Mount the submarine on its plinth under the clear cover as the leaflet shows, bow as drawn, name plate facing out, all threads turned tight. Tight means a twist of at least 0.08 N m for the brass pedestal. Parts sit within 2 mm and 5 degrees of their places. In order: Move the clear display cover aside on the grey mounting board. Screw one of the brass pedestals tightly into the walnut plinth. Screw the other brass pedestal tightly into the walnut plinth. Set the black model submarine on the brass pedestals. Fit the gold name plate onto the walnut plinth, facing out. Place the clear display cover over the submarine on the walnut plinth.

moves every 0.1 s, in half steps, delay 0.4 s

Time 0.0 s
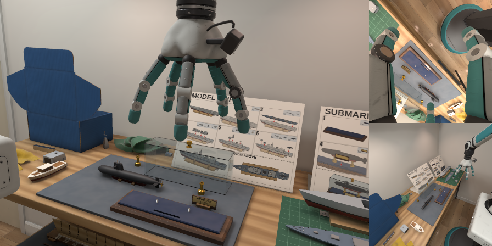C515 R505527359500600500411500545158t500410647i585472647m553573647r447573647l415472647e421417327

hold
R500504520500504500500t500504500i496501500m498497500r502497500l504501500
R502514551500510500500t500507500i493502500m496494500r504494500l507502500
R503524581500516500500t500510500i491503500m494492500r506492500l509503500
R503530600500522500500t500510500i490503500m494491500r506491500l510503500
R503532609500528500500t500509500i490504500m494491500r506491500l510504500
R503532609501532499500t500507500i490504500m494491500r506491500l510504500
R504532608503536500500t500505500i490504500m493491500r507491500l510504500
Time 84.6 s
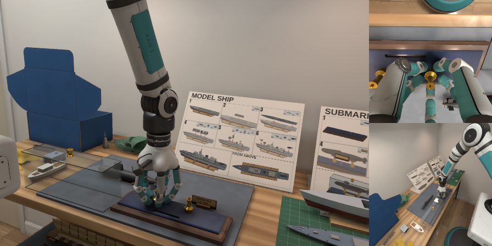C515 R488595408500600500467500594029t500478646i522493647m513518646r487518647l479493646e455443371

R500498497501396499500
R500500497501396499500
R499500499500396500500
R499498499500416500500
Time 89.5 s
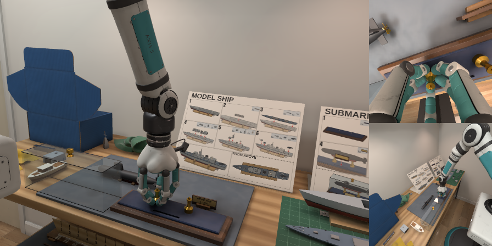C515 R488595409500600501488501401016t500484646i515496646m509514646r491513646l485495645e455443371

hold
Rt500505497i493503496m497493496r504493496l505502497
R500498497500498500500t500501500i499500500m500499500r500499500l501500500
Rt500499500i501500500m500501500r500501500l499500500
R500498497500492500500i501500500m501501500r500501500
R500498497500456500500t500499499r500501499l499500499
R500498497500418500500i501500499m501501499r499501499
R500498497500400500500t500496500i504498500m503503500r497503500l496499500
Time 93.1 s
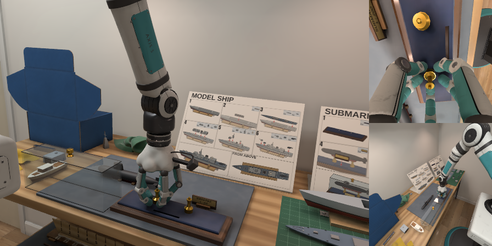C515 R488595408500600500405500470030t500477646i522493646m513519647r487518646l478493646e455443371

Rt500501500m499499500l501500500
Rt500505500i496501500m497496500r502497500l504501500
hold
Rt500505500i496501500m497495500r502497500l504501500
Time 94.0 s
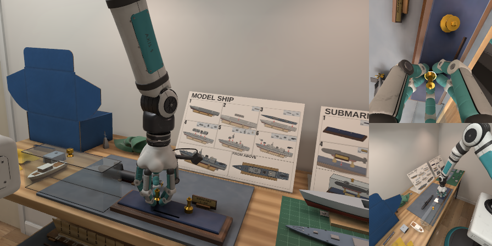C515 R488594408500600500412500452020t500483647i518494646m510514647r489515646l483494647e455443371

R500502497501608501500t500512494i487505492m490487491r507488492l515504491
R500502497501608501500i487506492m490487491r508488492l515504491
R500500497500608500500
R499500499499608501500l514503492
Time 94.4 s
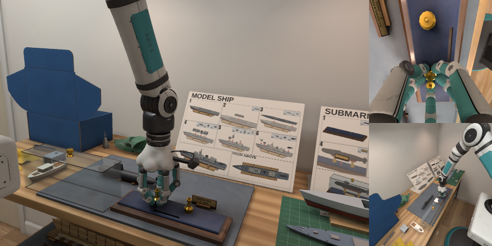C515 R488595408500600500400500491018t500483647i516494647m510513647r490514647l484495647e455443371

R499500499500608500500
R500500497500608500500
R500500497500608500500
R500500497500608500500
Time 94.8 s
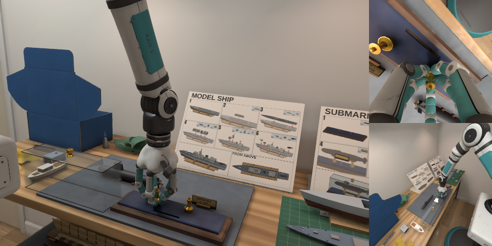C515 R488595408500600500431500572016t500485646i515494646m509512646r490514646l485496646e455443371

R500500497500608500500
R500500497500608500500i489506493r507488492l514502492
R500500497500608500500
R500500497501608501500
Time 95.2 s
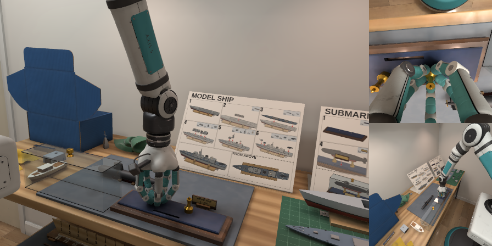C515 R488595408500600500504500600016t500485646i515494646m509512646r490514646l485496646e455443371

R500500497501608501500
R500500497500608500500
R500500497500608500500i488507493m489488492l514501492
R500500497500608500500
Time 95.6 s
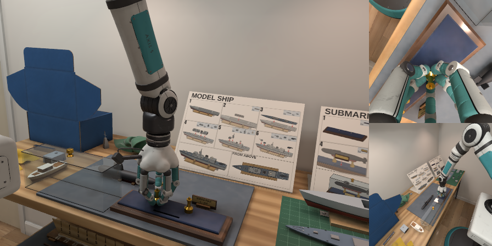C515 R488595408500600500574500567016t500485646i515494646m510512646r490513646l485495646e455443371

R500500497500608500500
R500500497500606500500
R500500497500602500500
R500500497500598500500i488509492m487491491l515499492
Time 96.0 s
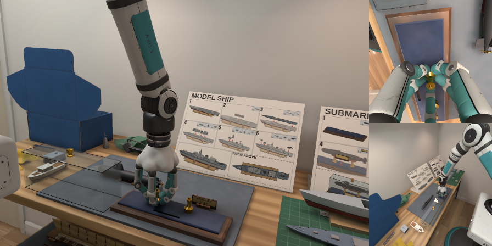C515 R488595408500600500600500493016t500484646i515494646m510512647r490513646l485495646e455443371

R500500497500586500500
R501500499500574500500m484493492r503488494l516496492
R501500499500562500500i489510492m482494491r501487494
R501500496500550500500i491510493m481496491r499485493
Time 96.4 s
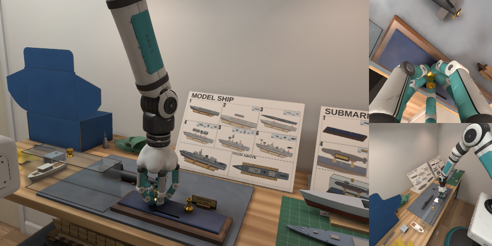C515 R488595408500600500568500427015t500484646i515493646m513510646r493514645l484498646e455443371

R499500496500530500500
Rt501510494i493512494m480498492r498483493l517496491
R499500496500504500500t501510494i494513494r497482493l518494491
hold
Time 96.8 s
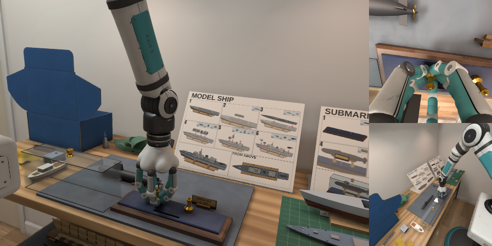C515 R489595409500600500529500404015t500485646i513493645m513508646r495516645l484496646e455444371

R499498496500504500500t501512493i492514493m478496490r497479491l522495488
R499500496500514500500t501518489i484517487m478486484r500474486l528497483
R497500497500524500500t501519488i483518485m479484483r501473485l529498481
R497500497500520500500t501519488r500473485
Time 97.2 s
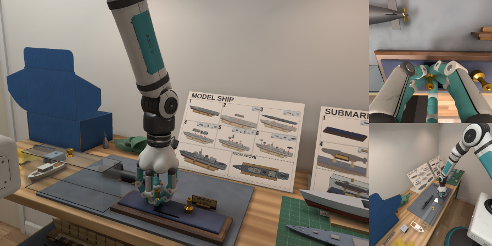C515 R489595408500600500524500403015t500485646i513493645m510511646r495515645l484496646e455444371

Rt501519488i484520485r499472485l529496482
hold
Rt501519488i484521486m478486484r497472485l529494482
Rt501515492i486514489m487487489r500478489l523500487
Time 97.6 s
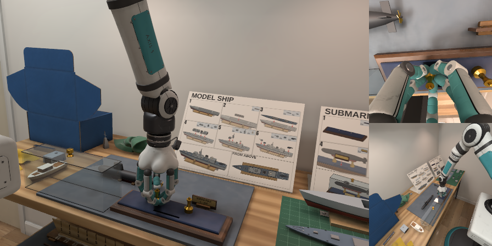C515 R489595408500600500514500401014t500485646i513492645m509511646r496515644l484497646e455443371

Rt500505497i495505497m494496496r501493497l508499496
R497498497500504500500t500499500i501500500m500501500r500501500l500499500
Rr499500500l499499500
Rt500499500i501501500m499501500r498500500
Ri501501500r498500500l499499500
Rt500497499i503501499m500503499r496501500l497498500
Rt500492500i508501500m503508500r492505501l493496500
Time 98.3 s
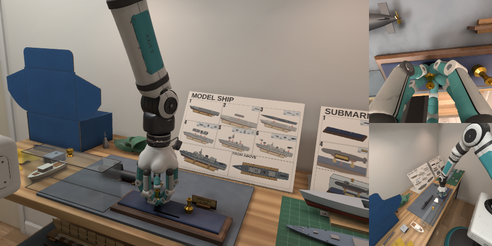C515 R488595408500600500512500401016t500484646i513490645m511511646r497516644l483497646e455443371

Rt500491499i511501500m504510499r490507501
Rt500495500i510502501m503507500r492504501
Ri504501502m502503501r495501502l498498501
Rt500500501i500501501
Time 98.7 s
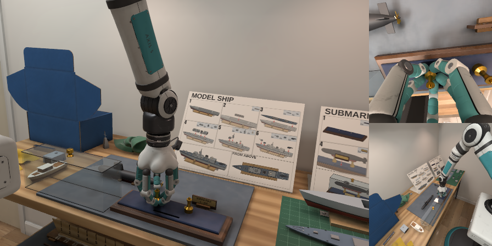C515 R488595408500600500512500401023t500480646i517490645m512514646r493518645l480495646e455443371

R501496499r499499501
R501482499
R501464499r500499500
R499446499
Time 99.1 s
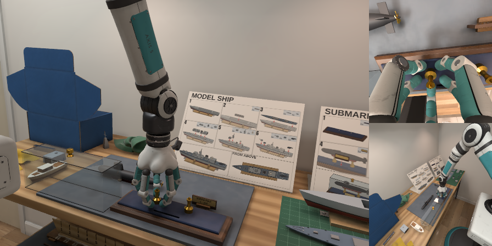C515 R488595408500600500511500401036t500474646i525492647m515521646r486522647l476492646e455443371

R497434497
R499432499
R501440499
R500464497
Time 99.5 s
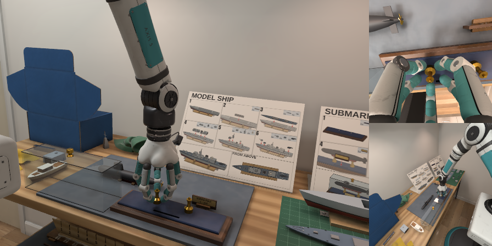C515 R488588408500600500511500401036t500474647i524492646m515521647r485521647l475492647e452439368

R500486497
hold
hold
R500484497
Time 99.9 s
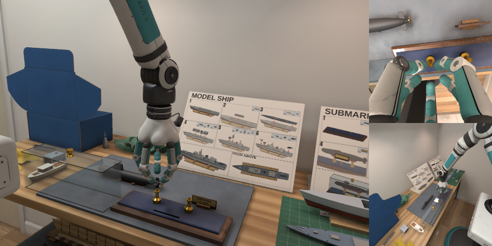C515 R488577408500600501511500401035t500474647i524492646m515521647r485521647l475492647e447434362

R500472497
R499478499
R499492499
hold
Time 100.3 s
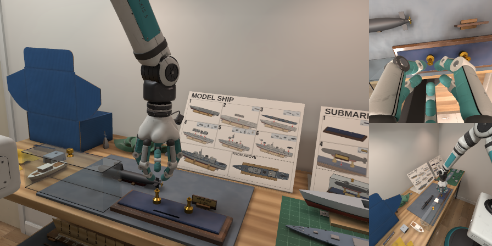C515 R488576408500600500512500401035t500474647i524492646m515521647r485521647l475492647e447433362

hold
Ri501500501r499500500
Rt500491503i512496504m505507503r494507503l487496504
Rt500470506i540487506m517524506r482524506l458486505
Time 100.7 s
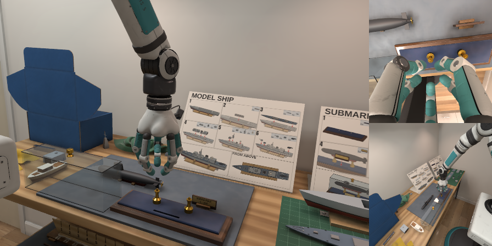C515 R488573408500600500511500401035t500474647i524492646m515521647r485521647l475492647e445431360

Rt500449503i563479497m530541503r470541503l437479498
Rt500448497i570477484m532545497r468545497l431478484
Rt500464495i549484482m524533494r477533494
Rt500480495l474492486
Rt500492498i513496491r495507497l487496491
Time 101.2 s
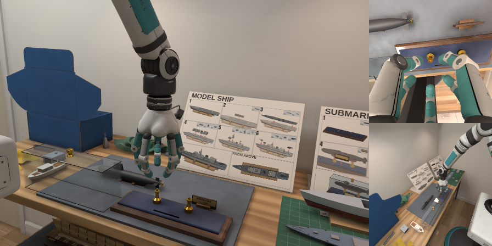C515 R488573408500600500511500401067t500457652i545485653m524533652r476533652l454485653e445431360

Ri509497493m501502499r498502499l491497493
Rt500505500i506498494m500501499r500499499l495498495
Rt500514504i504499496m493490504r508488504l496499496
Rt500533508m488483506r512483506
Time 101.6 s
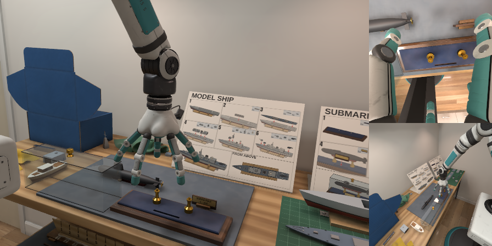C515 R488573408500600500511500401158t500410647i605466636m553572647r448572647l394466635e445431360

Rt500533506m488483505r512483505
Rt500530503m488483504r512483503
Rt500517500m488483502r513483502
Rt500512498m488483501r513483500
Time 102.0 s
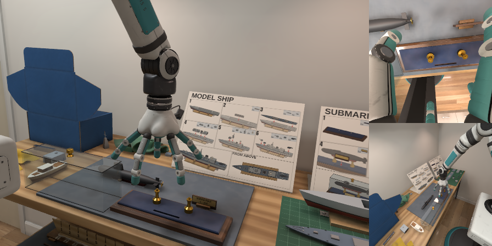C515 R488573408500600500511500401142t500423651i611464630m548566650r453564650l389464630e445431360

Rt500509497m489485499r511485499
Rt500511496m492489499r508489498
Rt500512494m494492498r506492497
Rm495494497r505493497
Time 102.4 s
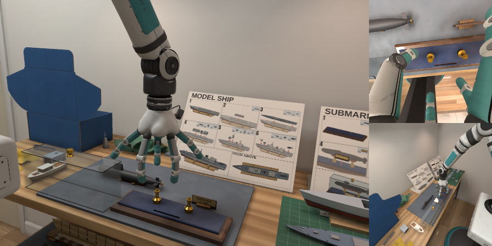C515 R488573408500600500511500401094t500452654i612464630m535548654r466547653l388464630e445431360

Rm496495497r504494497
Rt500502499m497495497r504494497
R499496501500494500500m497495497
R487486515500468500500m497496497
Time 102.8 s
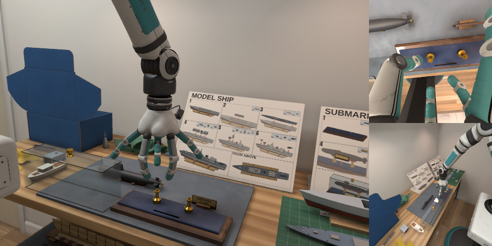C515 R488573408500600500511500401060t500468648i612464630m524534652r477532650l388464630e445431360

R476478532501440499500
R467488543501420499500
R465502548501410499500
R465510548501406499500
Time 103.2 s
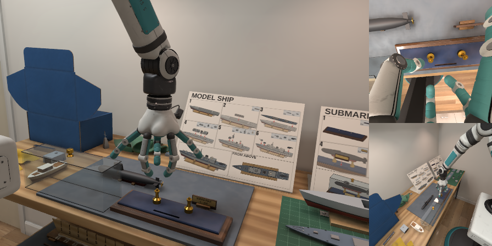C515 R487572410500600500521500402049t500469647i612464630m520528648r481527647l388464630e444431360

R467512543503406497500
R468512539503406497500
R470510538503406497500
R471510539503406497500
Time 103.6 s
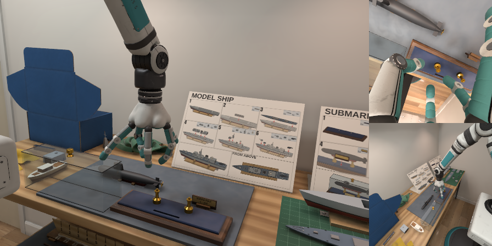C515 R480571420501600501575500434048t500470647i612464630m519527647r481526647l388464630e441432364

R471512539501406496500
R470514541501406496500
R468514542501406496500
R467520543500406494500
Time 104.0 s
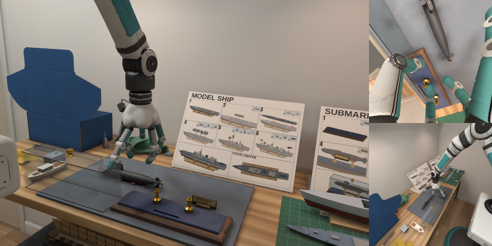C515 R474574429502600504600498498048t500470647i612464630m519527647r481526647l388464630e439434369

R468526545500408494500
R474542536501420496500
R481552527501434496500
R490536513500460497500
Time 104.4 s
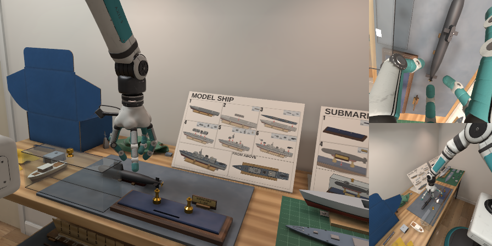C515 R468577437502600505582495556048t500470647i612464630m519527647r481526647l388464630e437436374

hold
hold
hold
hold
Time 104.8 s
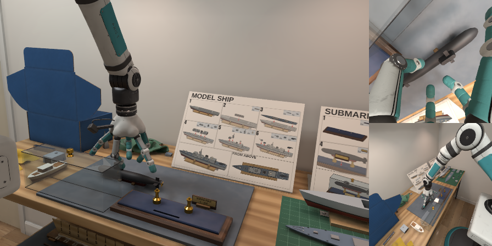C515 R462586445503600506540493591048t500470647i612464630m519527647r481526647l388464630e437443382

hold
R501498499
hold
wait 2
R501514499i501500499r501499499l499499499
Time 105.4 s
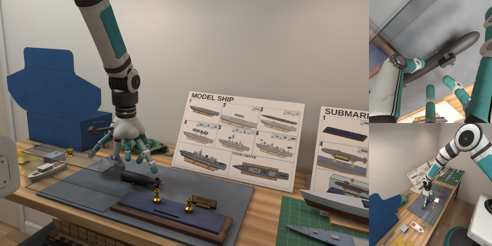C515 R462587445503600506538493592048t500470647i612464630m519527647r481526647l388464630e437444383

R503530500t500504499i501500500m498497499r503496498l500499500
R503536500t500501500m499499500r501498500l499499500
R503530500t500501500m499499500r501499500
R500526497t500498500m499499500
R501520499t500499500
R500512500
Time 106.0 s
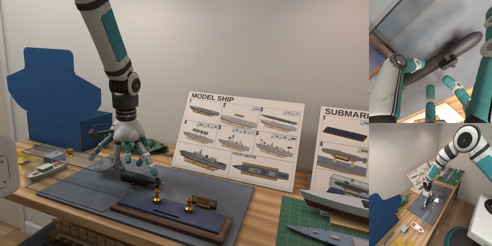C515 R463591446503600506539493592045t500471646i613463629m519526646r482524646l388463629e438447386

R501506499
R500502497
hold
hold
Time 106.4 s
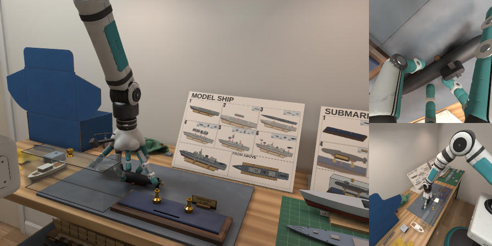C515 R463596446503600506539493592044t500470646i613464629m518525646r482524647l387463629e439450388

Rt500503500m499498500r502497500
Rt500506500m496495500r504495500
Rt500509500m495492500r506492500
Rt500504500m498497500r501498500
Rt500505498i499500501m497496498r503495498l501501501
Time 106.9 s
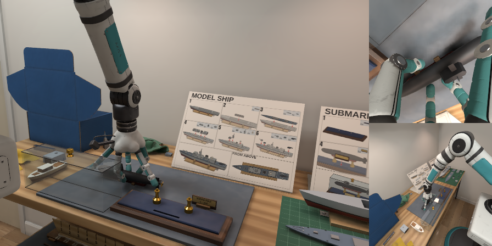C515 R463597446503600506539493592044t500470646i613464629m517524646r482524646l387463629e439451388

Rt500511494i496501503m494492495r506491495l504501504
Rt500518490i494502506m491487492r510486491l506502505
Ri494502505l506502505
R501488499i494502505r509487492l506502505
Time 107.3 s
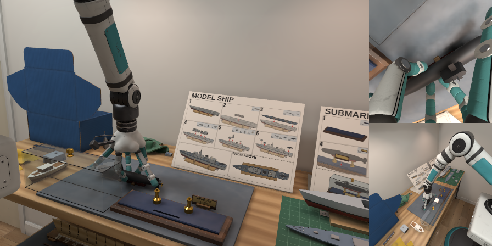C515 R463597446503600506539493592031t500477646i613464630m514519646r486519647l387463629e439451388

R500468497i494502505l506502505
R504444493i494502505r507487493l506502505
R511426486i494502504m493488493l506502504
R522422473i497501502
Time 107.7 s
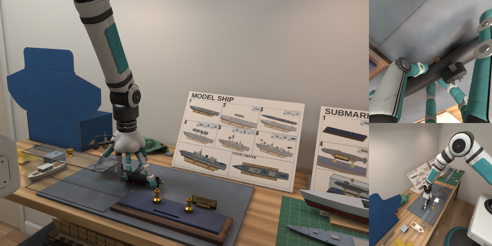C515 R463597446503600506539493592026t500479645i606466635m512518645r488518645l394465635e439450388

R532428464
R540442452i497501502l504501502
R547452445r506486493l505502503
R552462441l506502503
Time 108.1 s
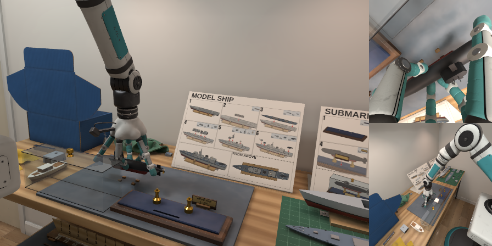C515 R465583443503600507539493592026t500479645i599468640m512517645r489518645l401468640e437441380

R553468437
R555470436t500517491m494488494l504501502
R555470436m495488494l504501502
R553472437
